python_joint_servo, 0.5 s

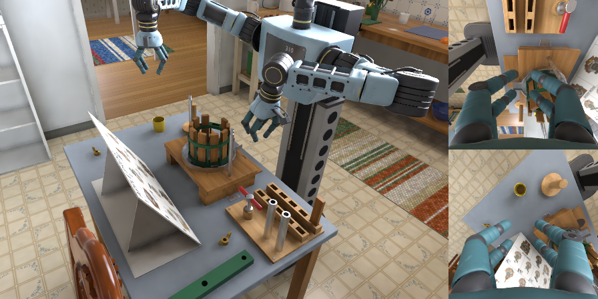R joints 119 48 -104 89 -71 98 76, 503 -247 291, 0 0 -100, -81 59 0, 36, tips 19 -26 131, 19 26 131, -19 26 131, -19 -26 131. L joints 123 68 -112 131 -69 78 60, 358 181 214, 0 -22 -98, 100 1 0, 22, tips 19 19 131, 19 -19 131, -19 -19 131, -19 19 131. Torso joints 629. Base. Camera 908 786 734, -47 -66 -59, -83 56 4
right.servo_j([2.073, 0.833, -1.811, 1.548, -1.243, 1.708, 1.331])
right.gripper.move(0.036)
right.move_thumb(0.019, -0.026, 0.131)
right.move_index(0.019, 0.026, 0.131)
right.move_middle(-0.019, 0.026, 0.131)
right.move_ring(-0.019, -0.026, 0.131)
left.servo_j([2.148, 1.190, -1.955, 2.291, -1.204, 1.359, 1.052])
left.gripper.move(0.022)
left.move_thumb(0.019, 0.019, 0.131)
left.move_index(0.019, -0.019, 0.131)
left.move_middle(-0.019, -0.019, 0.131)
left.move_ring(-0.019, 0.019, 0.131)
torso.move(0.629)
base.move(0.000, 0.000, 0.000)

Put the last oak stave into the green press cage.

right.servo_j([2.071, 0.832, -1.812, 1.547, -1.244, 1.707, 1.330])
right.gripper.move(0.037)
left.servo_j([2.164, 1.853, -2.029, 2.117, -1.226, 1.612, 0.349])
left.move_index(0.019, -0.020, 0.131)
left.move_ring(-0.019, 0.018, 0.131)
